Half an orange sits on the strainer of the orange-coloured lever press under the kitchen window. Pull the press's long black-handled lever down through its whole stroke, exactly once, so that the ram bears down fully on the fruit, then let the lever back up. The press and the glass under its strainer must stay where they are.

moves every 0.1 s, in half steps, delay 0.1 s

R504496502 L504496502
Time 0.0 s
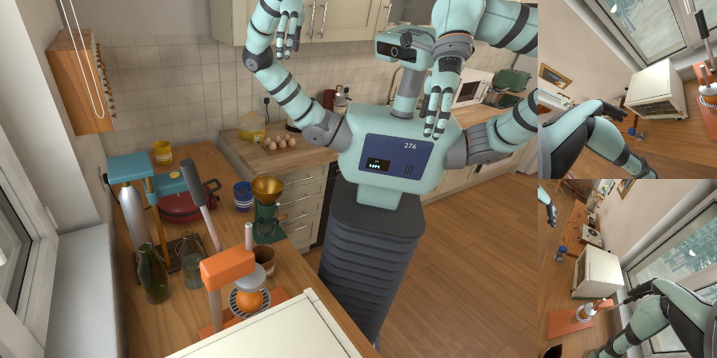C533 R514523417500600500471500404080t513490603i518589604m503590605e495537477 L577547381500600500529500596081t513510603i518411604m503411605e656523393

R496504498497496503500t500506501i500494501m500494500
R486516492494490509500t500511501i500489501m500488500
R471530486490484513500t500511501i500488501m500488500
R460540482486478518500t500511500i500490500m500489500
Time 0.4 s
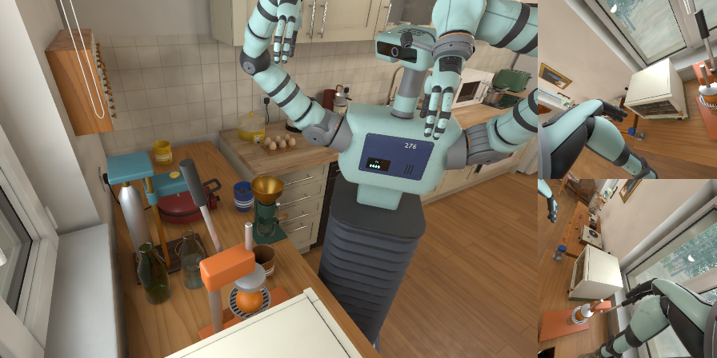C533 R511526416496600497476496403070t513497605i518580606m503581605e493539478 L578547381500600500529500596081t513510603i518411604m503411605e656523393

R457542478485474522500t500512501i500493501m500497500
R459542479485474522500t500501500i500500499m500498500 L503498503
R463540481485474522500t500504500i500499500m500498500
R465538479483472521500t501519497i500489499m500492499
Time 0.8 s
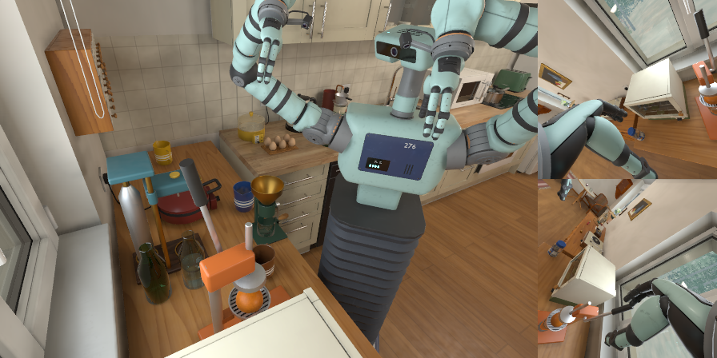C533 R500537410482597483497483402055t513506605i518574606m503575605e485549483 L577547381500600500529500596081t513510603i518411604m503411605e656523393

R466538478483472521500t500500499i500499500m500498500
R468538478485474522500t500495500
R467536480485474522500
R467534480483474521500
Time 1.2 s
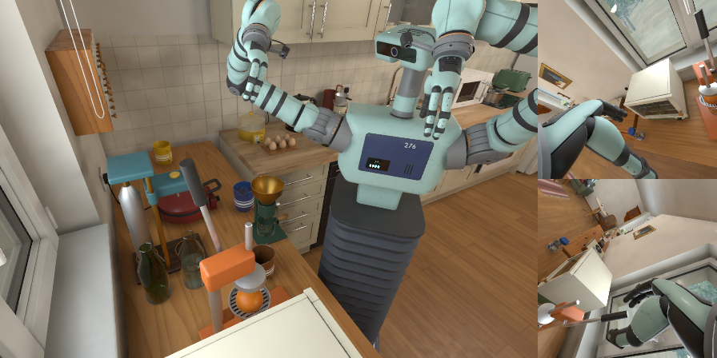C533 R492546404471590467521472406050t513509605i518572605m503572605e481558491 L578547381500600500529500596081t513510603i518411604m503411605e656523393

R470532479484474519500
R471530480485474522500
R476530479485474522500
R478528480485474522500
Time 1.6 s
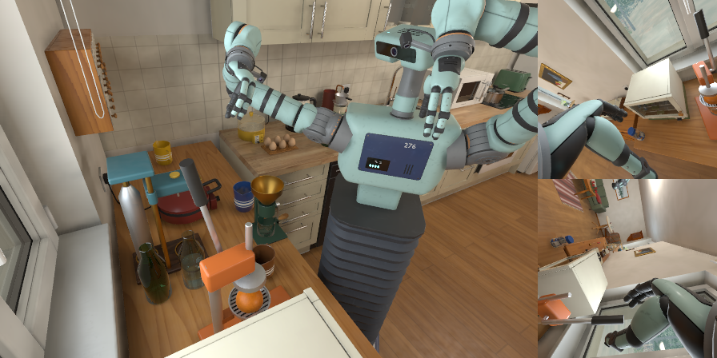C533 R484553399465580450544467417053t513506605i518573605m503573605e479565498 L577547381500600500529500596081t513510603i518411604m503411605e656523393

R478526480483474521500
R478526480483474521500
R480524481485474522500
R482520480485474522500
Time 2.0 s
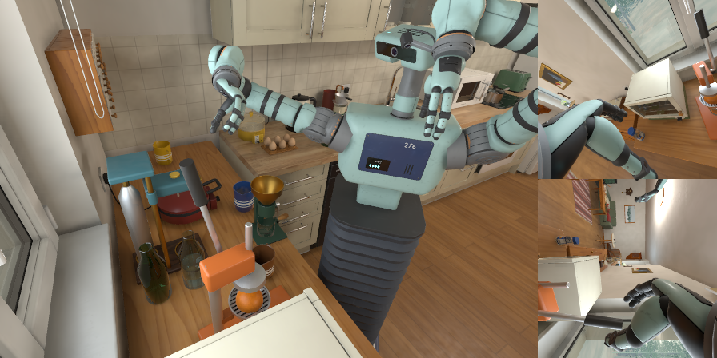C533 R479559393465567434565467432053t513506605i518573605m503573605e479568502 L577547381500600500529500596081t513510603i518411604m503411605e656523393

R485520479485474522500
R487518480485472522500
R489516480485472522500
R490514481485474522500
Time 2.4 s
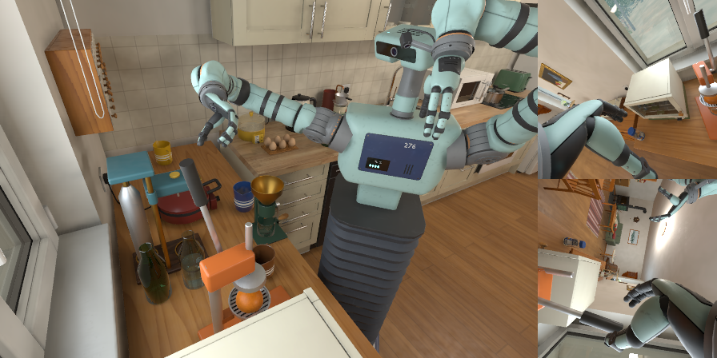C533 R474564388471553420583472451053t513506605i518573605m503573605e478570501 L577547381500600500529500596081t513510603i518411604m503411605e656523393

R492512482485474522500
R494512483485474522500
R496508483485478520500
R499504487487482516500
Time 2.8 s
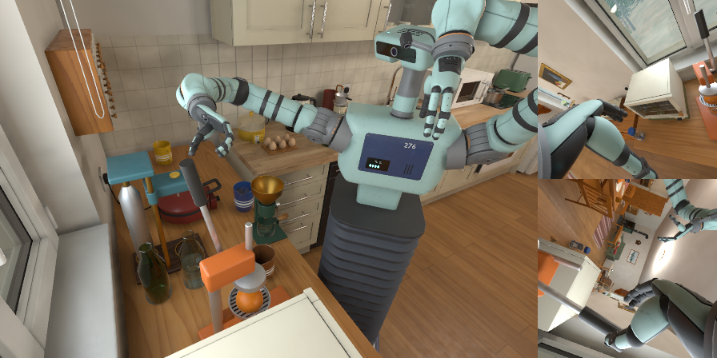C533 R472567383480539410594482471053t513506605i518573605m503573605e478568496 L577547381500600500529500596081t513510603i518411604m503411605e656523393

R500500494492488510500
hold
R504496502499500502500
hold
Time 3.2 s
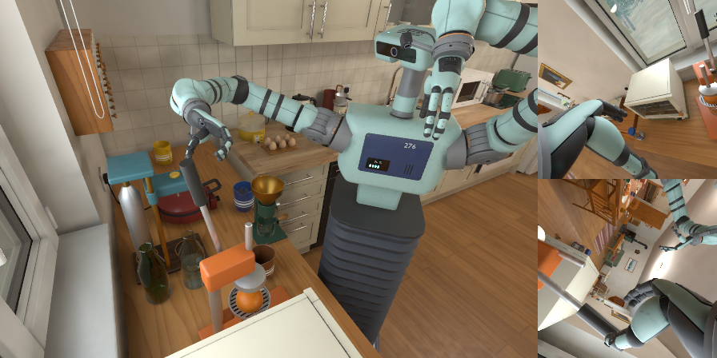C533 R472568381485533407597486479053t513506605i518573605m503573605e478566494 L577547381500600500529500596081t513510603i518411604m503411605e656523393

hold
hold
hold
R507496505
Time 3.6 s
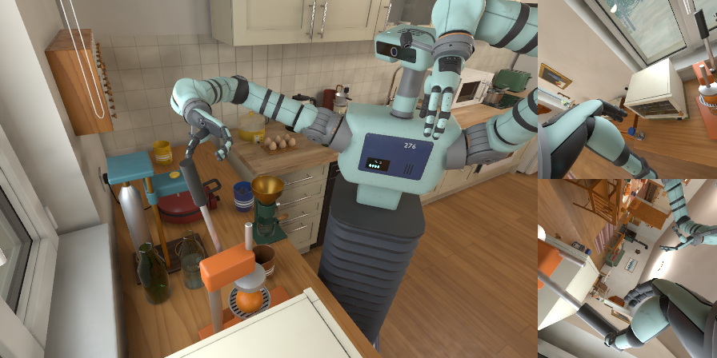C533 R472568381484533407597487479053t513506605i518573605m503573605e478566494 L577547381500600500529500596081t513510603i518411604m503411605e656523393

hold
hold
hold
R501504466t500504500i500495500m500495500
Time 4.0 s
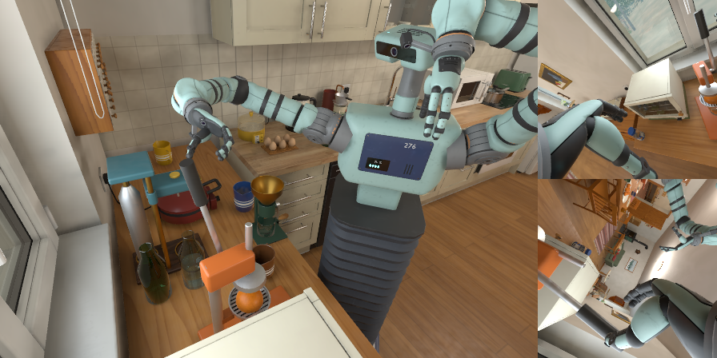C533 R472567382484533407597487479053t513506605i518573605m503573605e478567494 L577547381500600500529500596081t513510603i518411604m503411605e656523393

R497514432500498500500t500510500i500490500m500489500
R496520421t500511500i500488500m500488500
R494524420t500511500i500488500m500488500
R495520438t500510500i500488500m500488500e518472430
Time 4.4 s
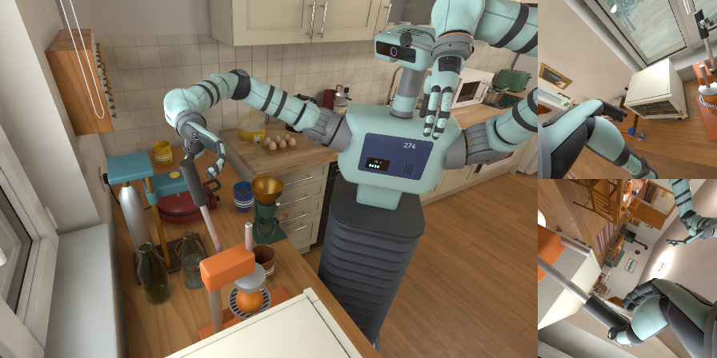C533 R471571368486533407597486480034t513515605i518562606m503562605e479559482 L577547381500600500529500596081t513510603i518411604m503411605e656523393

R498512462t500510500i500494500m500495500
R498502484t500504500i500495500m500495500
R500498496t500505500
R503496499t501508497i500492498m500495498
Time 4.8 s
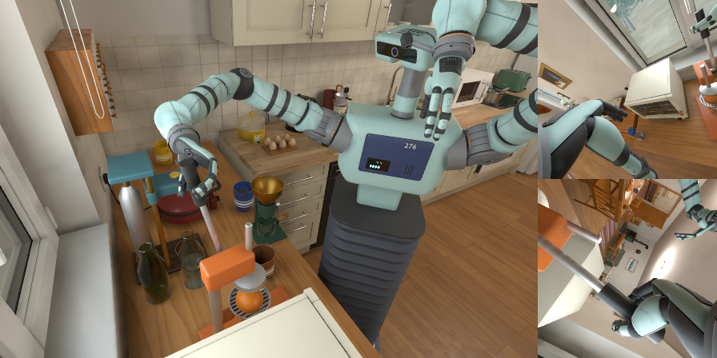C533 R469574359486533407597486480016t513524605i518553606m503553606e482555470 L577547381500600500529500596081t513510603i518411604m503411605e656523394

R504496500t500502500i500499500m500499500
R509496504498498504500
R518496509495496507500t499498501
R527494518494492510500i500501500
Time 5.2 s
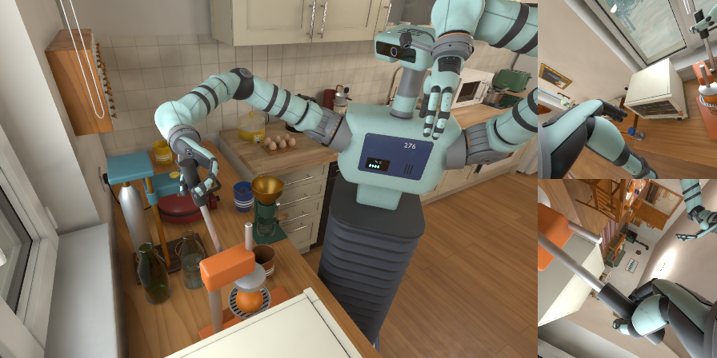C533 R470574360486532406597488481012t513526605i518551605m503551605e482555470 L577547381500600500529500596081t513510603i518411604m503411605e656523393

R536490528490486515500
R546492536487482521500
R553496539486480524500
R554502537487480527500t501503499
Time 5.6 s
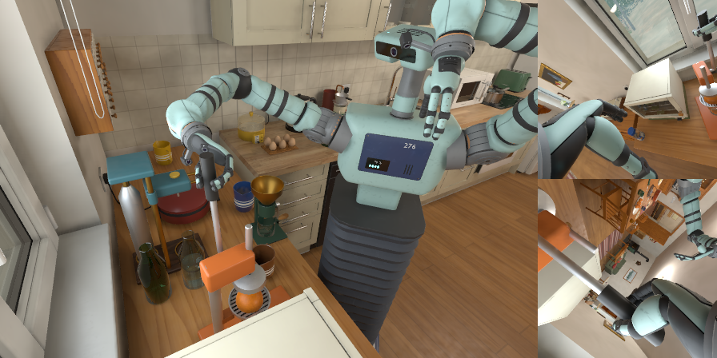C533 R478573365492522403600500492014t512525605i518551605m503551606e481556477 L577547381500600500529500596081t513510603i518411604m503411605e656523394

R553506534487480527500
R551510534489478528500t501504499
R550512531490478530500
R550516531490480530500
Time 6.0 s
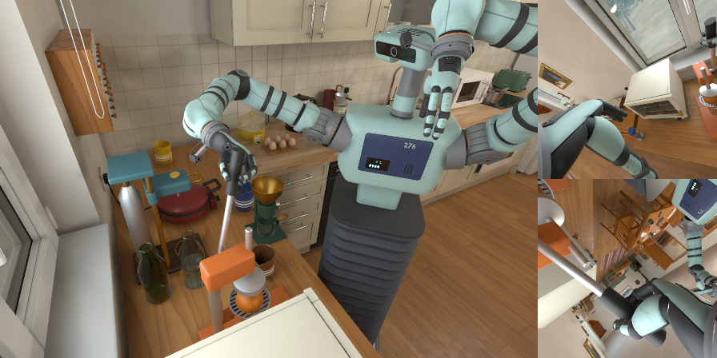C533 R489576373504512401597522507012t512526604i518552605m503551606e479560484 L577547381500600500529500596081t513510603i518411604m503411605e656523393

R548518530492482529500
R546522530494482530500
R546526530494482532500
R543528526494482532500t501503499
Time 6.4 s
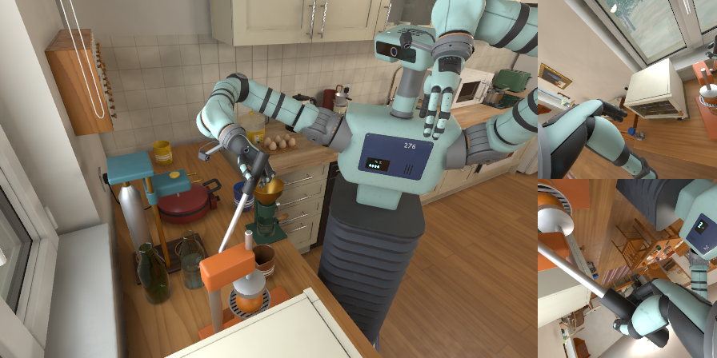C533 R499581379515508402588545518012t513527604i518552605m503551606e478563490 L577547381500600500529500596081t513510603i518411604m503411605e656523393

R541530525495484533500
R538534524497486533500
R536536523496486535500
R535538521496488535500
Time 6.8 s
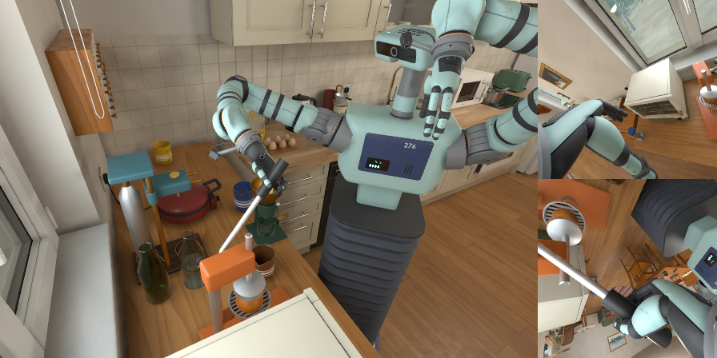C533 R508589384525510404571566525011t513528604i518552605m503551606e477566493 L577547381500600500529500596081t513510603i518411604m503411605e656523393

R533540520499488534500t500502500
R529540518499490534500
R526542517498490536500
R524544516498492536500t501502500
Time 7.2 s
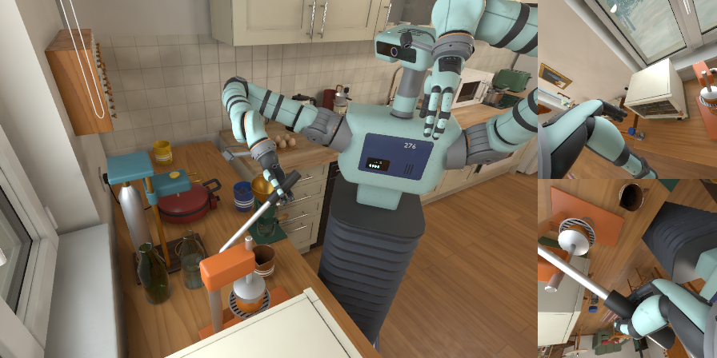C533 R514598389530515406548583528011t513527604i518552605m503551606e477567494 L577547381500600500529500596081t513510603i518411604m503411605e656523393

R523546513498494536500
R519548512500494537500t501502500
R515548510500496537500
R511544509496498531500
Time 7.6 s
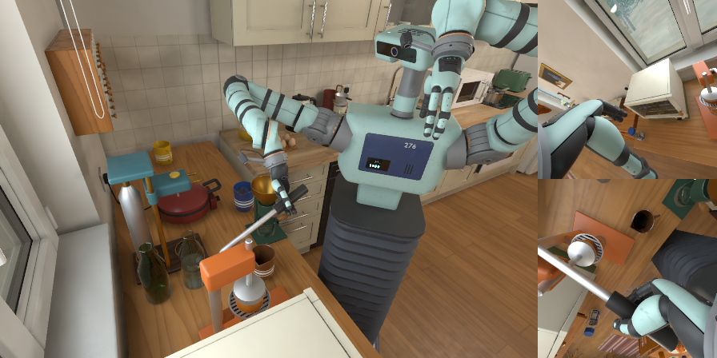C533 R518610391529523407521593529012t513527605i518552605m503551606e478566492 L577547381500600500529500596081t513510603i518411604m503411605e656523393

R510538506492500525500
R509530506492500519500
R507522505493500512500
R507512505494500509500
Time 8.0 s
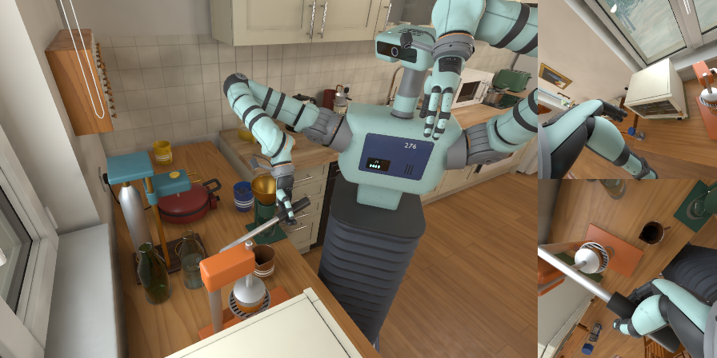C533 R520618392526522406505597524012t513527605i518552605m503551606e478564489 L577547381500600500529500596081t513510603i518411604m503411605e656523393

R505506504496500505500
hold
Rt499504499
hold
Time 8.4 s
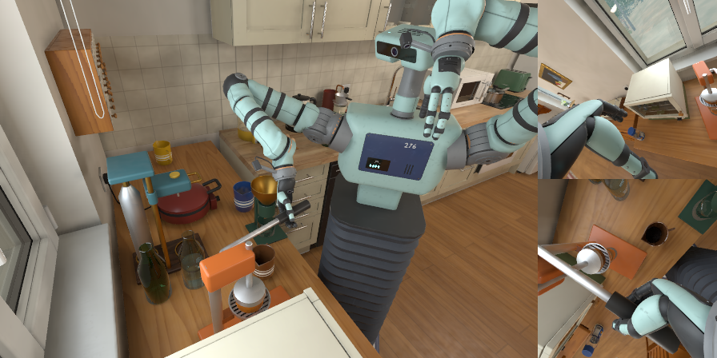C533 R520620392525521405501598522013t514526605i518552605m503551606e478563488 L577547381500600500529500596081t513510603i518411604m503411605e656523393

hold
R499484502505500493500
R496468498510502485500t499505499
R495454496510502476500
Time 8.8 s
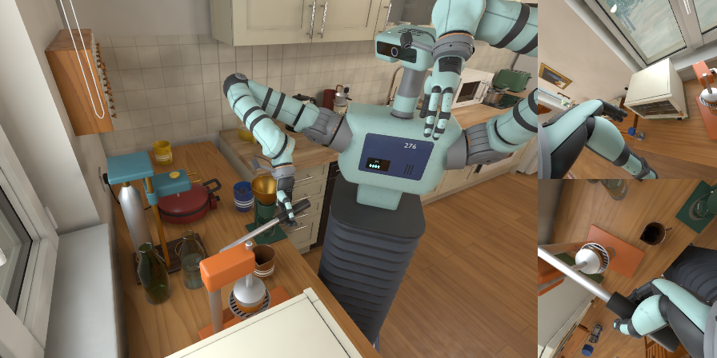C533 R519617392526523406507596526011t512527605i518552605m503551606e478564489 L577547381500600500529500596081t513510603i518411604m503411605e656523393

R493446495508500469500
R491444494505502465500t500502499
R490446494502504464500
R486448492499506465500
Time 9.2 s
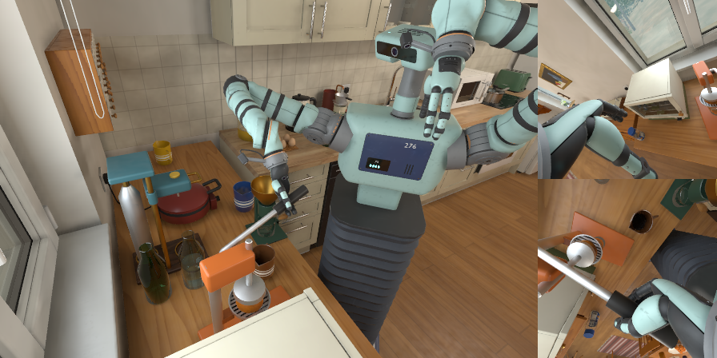C533 R517607391529522407528591530010t512529604i518552605m503551606e478565492 L577547381500600500529500596081t513510603i518411604m503411605e656523393

R485448490499506465500t500501500
R483448489500508463500t501500500
R479450487500510463500
R478452485501510466500
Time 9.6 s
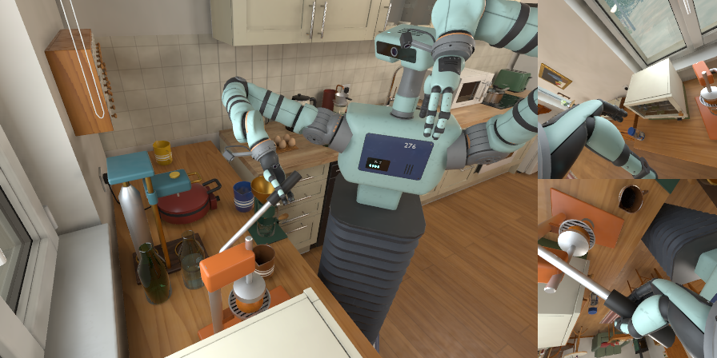C533 R513596388529515405554580528010t513529604i518552605m503551606e477567494 L577547381500600500529500596081t513510603i518411604m503411605e656523393

R474454483501510466500t500499500
R473456482501512466500
R471458480503514467500
R470460479505514467500
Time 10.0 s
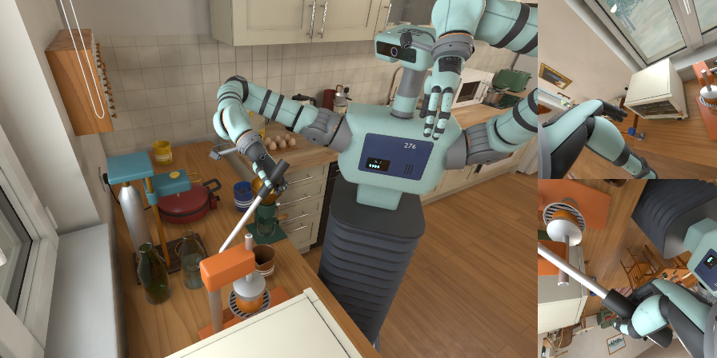C533 R506587383524510403575562524012t513527604i518552605m503551606e477566493 L577547381500600500529500596081t513510603i518411604m503411605e656523393

R468464478504516469500
R466466478504518469500t499501501
R464468477506518470500
R462472476508518471500
